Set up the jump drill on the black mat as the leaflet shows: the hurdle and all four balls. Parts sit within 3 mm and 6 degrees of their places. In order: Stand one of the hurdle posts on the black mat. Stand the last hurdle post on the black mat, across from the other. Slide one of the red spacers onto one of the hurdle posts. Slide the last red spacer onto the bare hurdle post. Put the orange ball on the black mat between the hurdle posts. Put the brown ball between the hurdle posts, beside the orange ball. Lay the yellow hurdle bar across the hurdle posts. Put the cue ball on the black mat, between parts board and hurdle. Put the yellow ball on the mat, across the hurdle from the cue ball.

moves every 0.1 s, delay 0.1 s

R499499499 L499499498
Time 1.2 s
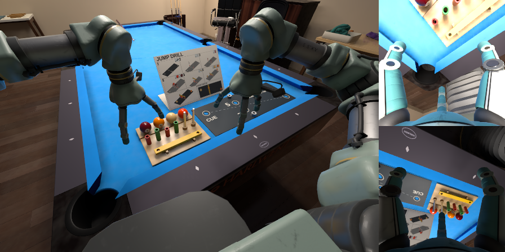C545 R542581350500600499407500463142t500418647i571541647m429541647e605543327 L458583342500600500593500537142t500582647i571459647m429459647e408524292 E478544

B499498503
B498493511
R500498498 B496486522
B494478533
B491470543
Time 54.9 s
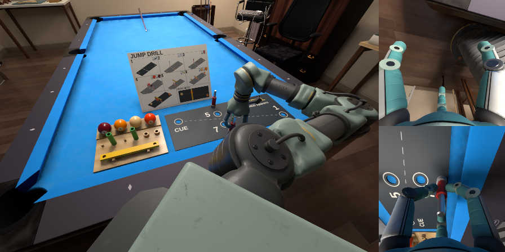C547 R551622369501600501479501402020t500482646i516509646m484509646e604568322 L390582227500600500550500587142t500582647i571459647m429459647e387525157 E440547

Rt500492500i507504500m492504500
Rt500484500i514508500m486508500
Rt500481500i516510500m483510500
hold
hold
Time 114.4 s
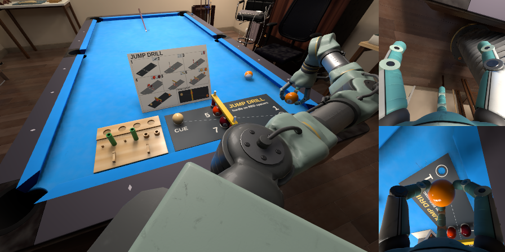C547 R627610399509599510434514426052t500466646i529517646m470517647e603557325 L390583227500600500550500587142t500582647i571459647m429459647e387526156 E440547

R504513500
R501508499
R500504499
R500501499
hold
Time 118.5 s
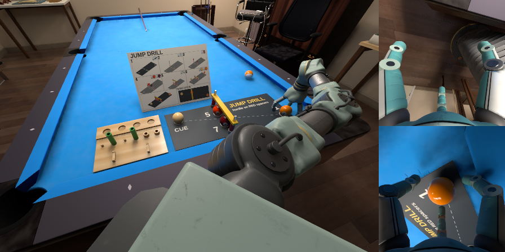C547 R629629401509599510434514427094t500445647i547527647m452527647e600568329 L390582227500600500550500587142t500582647i571459647m429459647e387525157 E440547

R500454499i502501500
R500441497i499499500
R501434494499500501500e504460499
R503434484498500502500e506462494
R506438472496500503500
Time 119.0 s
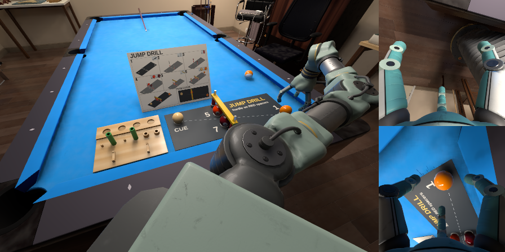C547 R630608400509599510433513427095t500445647i549528647m452527647e603553327 L390582227500600500550500587142t500582647i571459647m429459647e387525157 E440547

R510448459495500505500
R512460450494500506500
R512472451494500506500
R510481460494500505500
R506489473
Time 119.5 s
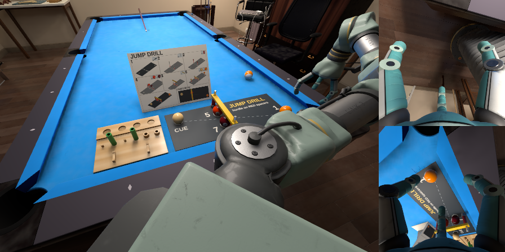C547 R633590383502600503433503426095t500445647i549528647m452527647e608542316 L390582227500600500550500587142t500582647i571459647m429459647e387526157 E440547

R503494486
hold
hold
R501499498
hold
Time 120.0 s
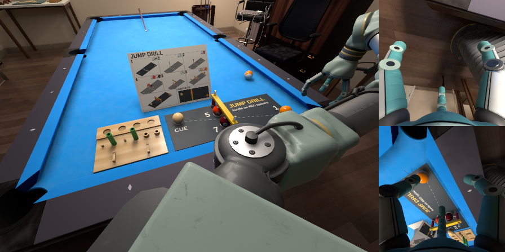C547 R634589378500600500433500426095t500445647i549528647m452527647e608540314 L390582227500600500550500587142t500582647i571459647m429459647e387526157 E440547

hold
hold
hold
R501499499
hold
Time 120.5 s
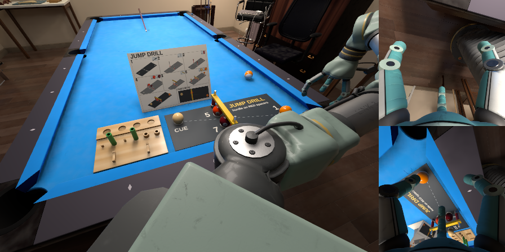C547 R634589378500600500433500426095t500445647i549528647m452527647e608540314 L390582227500600500550500587142t500582647i571459647m429459647e387526157 E440547

hold
hold
hold
hold
hold
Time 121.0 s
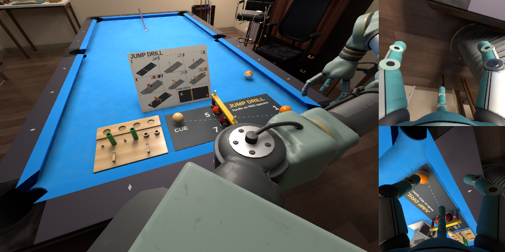C547 R634589378500600500433500426095t500445647i549528647m452527647e608540314 L390582227500600500550500587142t500582647i571459647m429459647e387526157 E440547

done
